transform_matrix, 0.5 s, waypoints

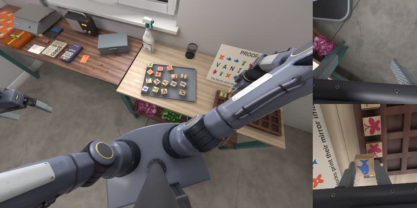R 274 -589 85, 0 0 -100, -79 61 0, 36. L 289 411 295, 0 0 -100, 0 100 0, 110. Base. Head -14 66. Camera 29 -16 709, 40 -10 -91, -25 -97 0
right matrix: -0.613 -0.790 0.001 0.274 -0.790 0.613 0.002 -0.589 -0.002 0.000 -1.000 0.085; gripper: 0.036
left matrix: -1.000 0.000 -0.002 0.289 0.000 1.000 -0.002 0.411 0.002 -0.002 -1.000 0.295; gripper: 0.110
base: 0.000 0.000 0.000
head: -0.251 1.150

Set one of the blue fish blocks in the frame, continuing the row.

right matrix: -0.595 -0.804 0.000 0.173 -0.804 0.595 -0.002 -0.692 0.002 -0.001 -1.000 0.083; gripper: 0.029
left matrix: -1.000 0.000 -0.001 0.289 0.000 1.000 -0.002 0.411 0.001 -0.002 -1.000 0.295
